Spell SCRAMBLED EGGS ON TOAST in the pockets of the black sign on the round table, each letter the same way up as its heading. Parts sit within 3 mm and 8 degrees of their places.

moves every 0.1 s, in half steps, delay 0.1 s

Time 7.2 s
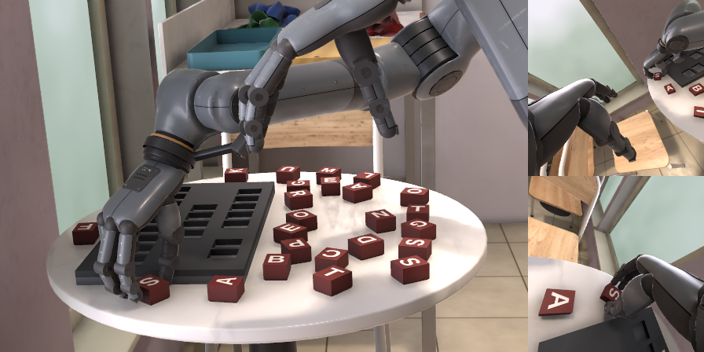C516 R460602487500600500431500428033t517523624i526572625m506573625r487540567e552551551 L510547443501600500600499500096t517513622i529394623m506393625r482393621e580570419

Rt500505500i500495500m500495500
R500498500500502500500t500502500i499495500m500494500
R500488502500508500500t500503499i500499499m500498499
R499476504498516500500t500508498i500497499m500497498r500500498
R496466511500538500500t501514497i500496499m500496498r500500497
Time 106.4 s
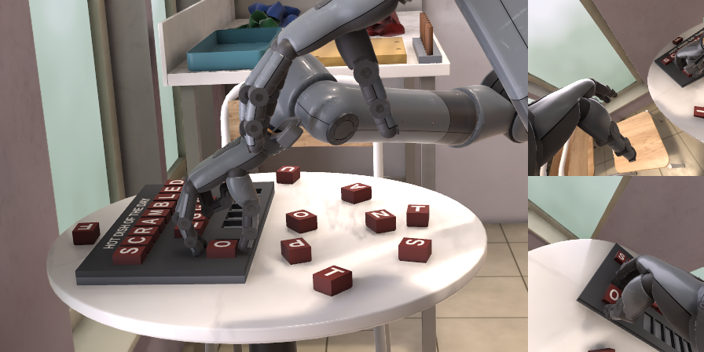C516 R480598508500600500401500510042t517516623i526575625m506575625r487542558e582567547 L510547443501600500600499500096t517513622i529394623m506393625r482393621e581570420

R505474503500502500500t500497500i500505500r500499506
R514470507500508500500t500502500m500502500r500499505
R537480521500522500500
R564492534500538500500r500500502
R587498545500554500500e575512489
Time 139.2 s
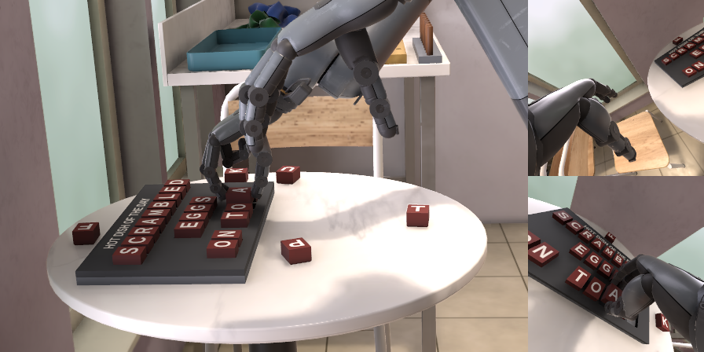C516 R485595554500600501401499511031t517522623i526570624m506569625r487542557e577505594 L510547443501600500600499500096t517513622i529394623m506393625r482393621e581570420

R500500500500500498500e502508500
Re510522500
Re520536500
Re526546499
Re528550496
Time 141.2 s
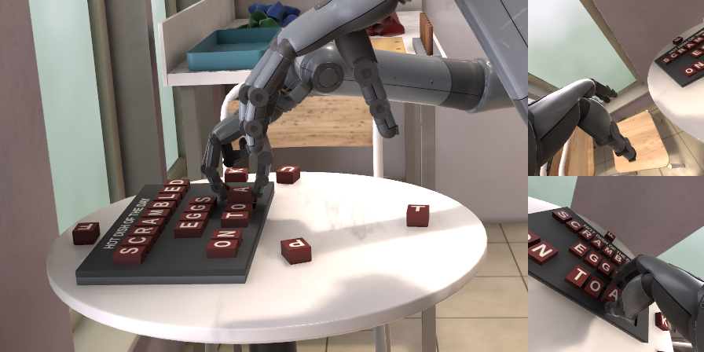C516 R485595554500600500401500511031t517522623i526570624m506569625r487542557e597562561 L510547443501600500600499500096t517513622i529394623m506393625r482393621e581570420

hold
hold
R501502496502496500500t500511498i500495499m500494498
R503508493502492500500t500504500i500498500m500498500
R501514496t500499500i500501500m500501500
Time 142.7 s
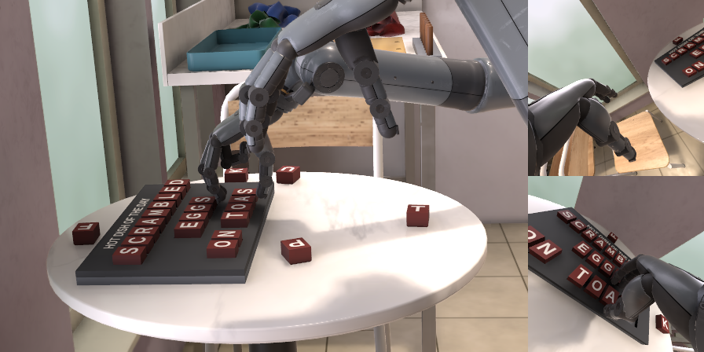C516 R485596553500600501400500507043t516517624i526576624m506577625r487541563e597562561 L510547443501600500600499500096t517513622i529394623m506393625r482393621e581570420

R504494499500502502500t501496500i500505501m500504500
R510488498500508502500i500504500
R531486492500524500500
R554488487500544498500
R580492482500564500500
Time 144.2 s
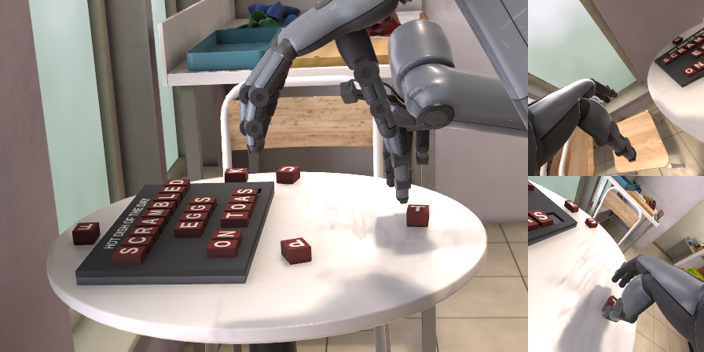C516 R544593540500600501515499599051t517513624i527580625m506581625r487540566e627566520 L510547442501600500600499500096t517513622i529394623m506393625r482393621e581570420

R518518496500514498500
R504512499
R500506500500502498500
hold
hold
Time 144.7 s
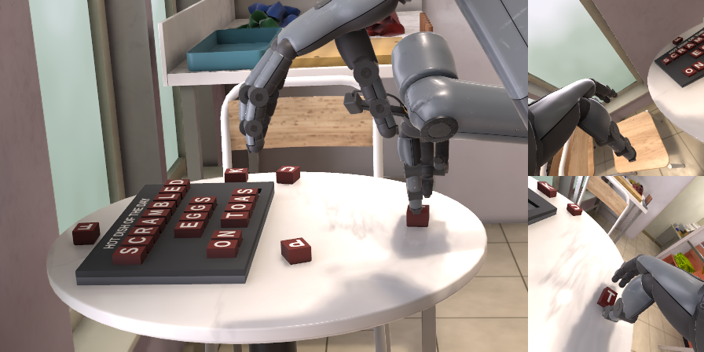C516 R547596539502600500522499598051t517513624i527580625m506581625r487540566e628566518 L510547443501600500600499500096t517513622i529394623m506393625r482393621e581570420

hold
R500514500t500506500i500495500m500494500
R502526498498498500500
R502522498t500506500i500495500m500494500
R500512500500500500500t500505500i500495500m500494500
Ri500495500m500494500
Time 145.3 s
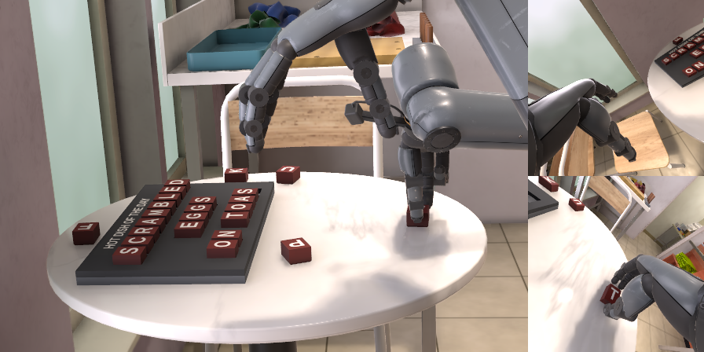C516 R547600539501600500521500598040t517519624i526576625m506575625r487540566e629566518 L510547443501600500600499500096t517513622i529394623m506393625r482393621e581570420

Rt500504500i500495500m500494500
Rt500499500i500495500m500499500
R500498500i500498500m500500499
R495486503500494500500t500506499m500496499
R486472509500486500500t501513498i500497499m500494498r500500497
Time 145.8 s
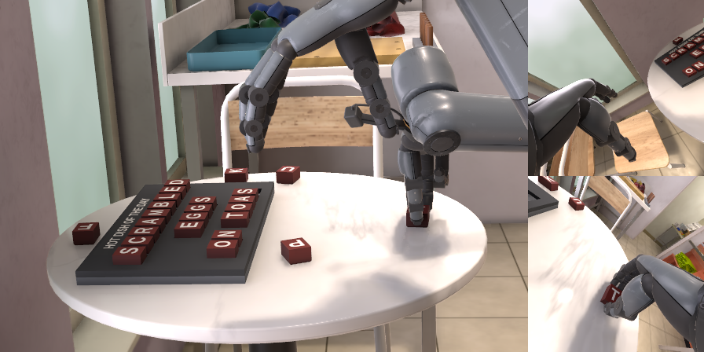C516 R547600539502600500521500598034t517519624i526570625m506570625r487540566e629566518 L510547443501600500600499500096t517513622i529394623m506393625r482393621e581570420

R461458520500468500500t501516497i500495499m500492498
R435452534500450500500r500500497e466514562
R418466546498436500500i499493499r500500497e466508581
R407482552498424502500m500492497r500500497e469500588
R403492555500420502500r500500497e473494589
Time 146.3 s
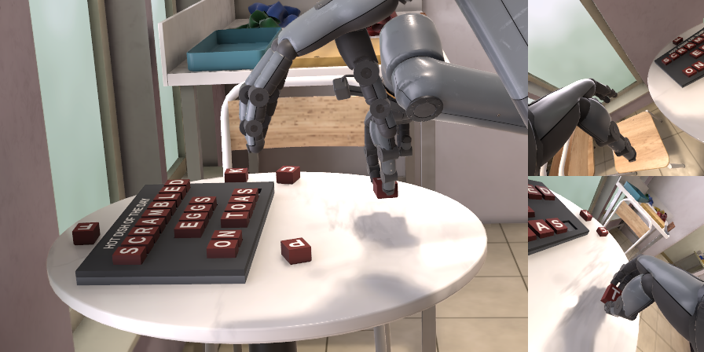C516 R531591547502600500478501598031t517522624i526570625m506569625r487540562e621568535 L510547443501600500600499500096t517513622i529394623m506393625r482393621e581570420

R403496555500420502500e471486588
R401500555500420502500r500501497e469478588
R401500555500420502500
R403502555498420502500
R407502552498424502500r500501499
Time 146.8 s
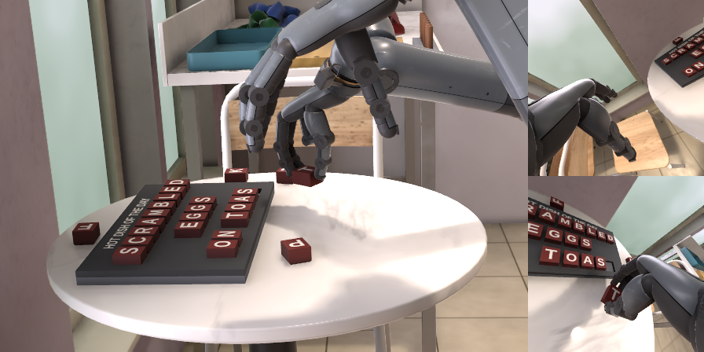C516 R504590562502600501417501555031t517522624i526570625m506569625r487541558e610562559 L510547443500600500600500500096t517513622i529394623m506393625r482393621e581570420

R419508543501434504500
R438516535499450504500
R466520521498472502500
R486518509500488502500
R496514501
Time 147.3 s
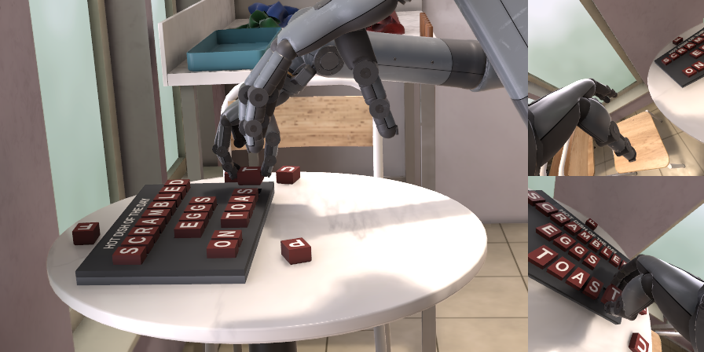C516 R488593571500600501401500513031t517522624i526570625m506569625r487542557e601556570 L510547443501600500600499500096t517513622i529394623m506393625r482393621e581570420

R500508500
R502504500498500500500
hold
hold
R500506498498496500500t501511498i500495499m500494499r500501499
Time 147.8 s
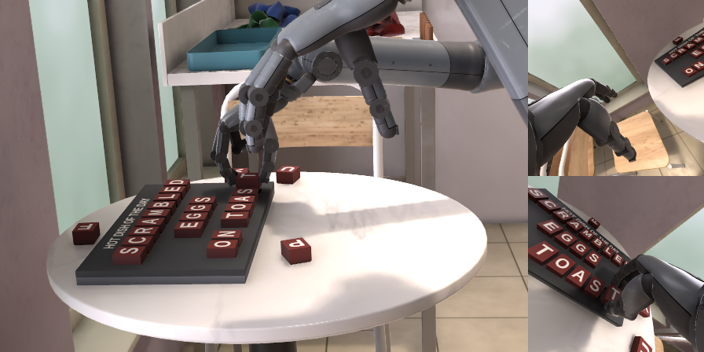C516 R487595572500600500401500511031t517522624i526570625m506569625r487542557e601556570 L510547443501600500600499500096t517513622i529394623m506393625r482393621e581570420

R500510498496492499500t500504500i500498500m500498500r500501500
R500514500496494499500t500499500i500501500m500501500r500499500
R500516500t500499500i500501500r500499501
Rt500498500i500502500m500502500
R500504500t500498500i500503500m500502500
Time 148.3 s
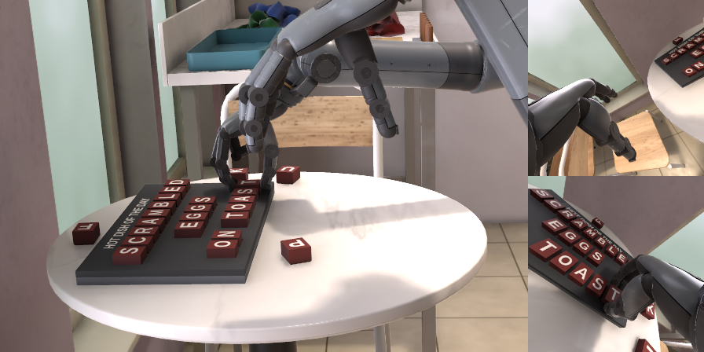C516 R487598571500600498400500507034t517520624i526571625m506570625r487542557e601555570 L510547443501600500600499500096t517513622i529394623m506393625r482393621e581570420

Rt500495500i501506500m500506500r500500501
Rm500507499r500499505
Rt500495499i500502499m500506499r500498506
R502500500m500503500r500499506
R502482500t500490500i501505500m500505501r500500504
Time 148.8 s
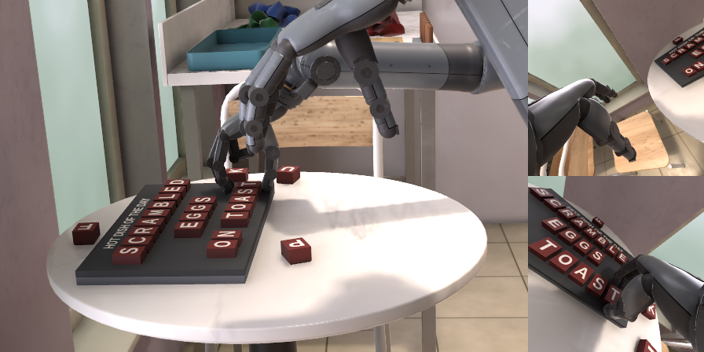C516 R487598571500600498400500507043t517517624i526577625m506577624r487541562e600556570 L510547443501600500600499500096t517513622i529394623m506393625r482393621e581570420

R506458501t500490500i501509500m500508500r500500503
R520434510t500494500
R542418524t500499500
R569428537502502500500m500501500
R590446549502504500500
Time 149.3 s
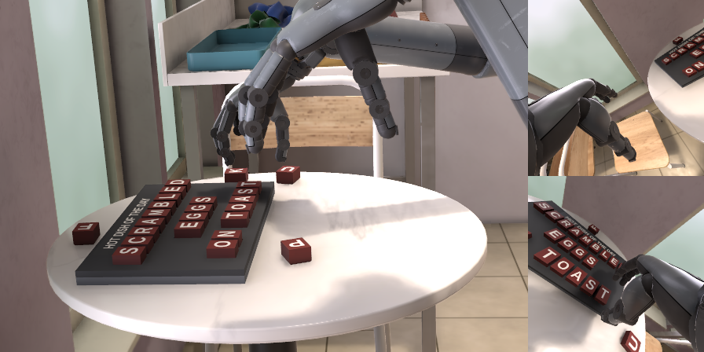C516 R492585574500600498400500507061t517507623i527585624m506586624r487540566e604552573 L510548443501600500600499500096t517513622i529394623m506393625r482393621e581570420

R601472555502504500500
R602492557
R588500549502502500500
R567502537502502500500
R539506521
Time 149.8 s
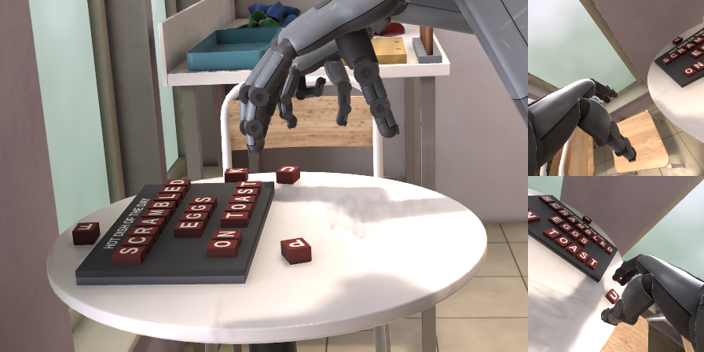C516 R519578589499600500401499510061t517508623i527585624m506586624r487540566e631545571 L510547443501600500600499500096t517513622i529394623m506393625r482393621e581570420

R514506509
R503504504
hold
hold
hold
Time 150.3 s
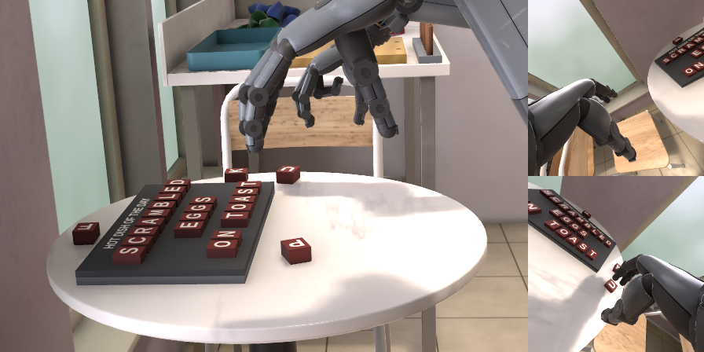C516 R522579591499600500401499511061t517508623i527585624m506586624r487540566e633544570 L510547443501600500600499500096t517513622i529394623m506393625r482393621e581570420

hold
hold
hold
hold
hold
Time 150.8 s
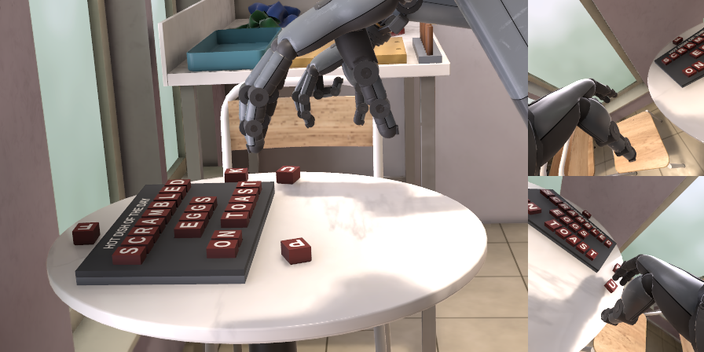C516 R522579591500600500401500511061t517508623i527585624m506586624r487540566e633544570 L510547443501600500600499500096t517513622i529394623m506393625r482393621e581570420

hold
hold
hold
hold
hold
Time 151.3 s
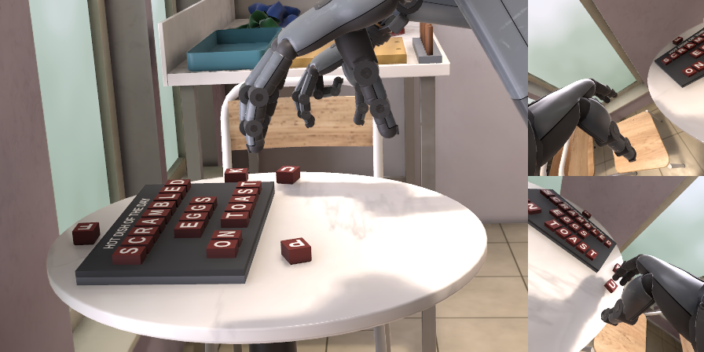C516 R522579591500600500401500511061t517508623i527585624m506586624r487540566e633544570 L510547443501600500600499500096t517513622i529394623m506393625r482393621e581570420

done
